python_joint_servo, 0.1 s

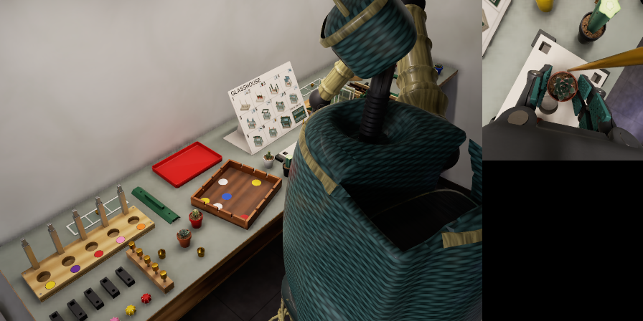R joints 122 31 9 104 -96 -33 123, 734 -437 78, 19 -27 -94, -84 -54 -1, 48. Torso joints 808. Base. Camera -468 555 1134, 70 -35 -62, -45 -89 0
arm.servo_j([2.125, 0.532, 0.159, 1.821, -1.676, -0.579, 2.150])
arm.gripper.move(0.048)
torso.move(0.808)
base.move(0.000, 0.000, 0.000)

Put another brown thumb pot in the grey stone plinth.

arm.servo_j([2.101, 0.526, 0.157, 1.812, -1.702, -0.566, 2.179])
arm.gripper.move(0.045)
